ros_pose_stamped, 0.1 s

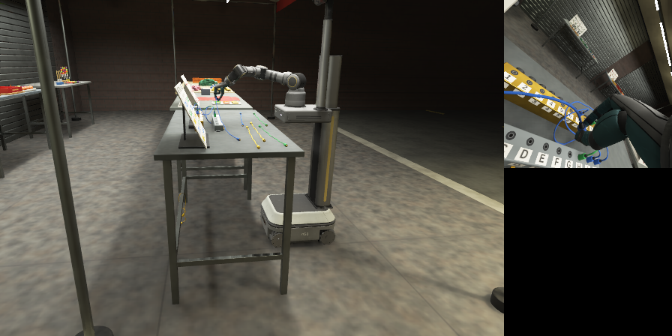R 569 39 993, 13 -18 -97, 91 -38 19, 2, tips 13 29 104, 13 49 106, 5 38 53. Base. Camera 682 2098 1203, -15 -94 -31, -99 16 2
pose: {position: {x: 0.5686, y: 0.0386, z: 0.9933}, orientation: {x: 0.830, y: 0.546, z: 0.006, w: 0.113}}
gripper: {position: 0.0022}
thumb: {thumb_x: 0.0133, thumb_y: 0.0288, thumb_z: 0.1045}
index: {index_x: 0.0130, index_y: 0.0494, index_z: 0.1062}
middle: {middle_x: 0.0055, middle_y: 0.0379, middle_z: 0.0531}
base: {forward: 0.0000, left: 0.0000, turn_left: 0.000}

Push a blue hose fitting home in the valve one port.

pose: {position: {x: 0.6174, y: 0.0653, z: 0.9962}, orientation: {x: 0.875, y: 0.465, z: 0.126, w: 0.049}}
gripper: {position: 0.0000}
thumb: {thumb_x: 0.0153, thumb_y: 0.0501, thumb_z: 0.0960}
index: {index_x: 0.0170, index_y: 0.0288, index_z: 0.0975}
middle: {middle_x: 0.0055, middle_y: 0.0374, middle_z: 0.0534}
base: {forward: 0.0000, left: 0.0001, turn_left: 0.000}
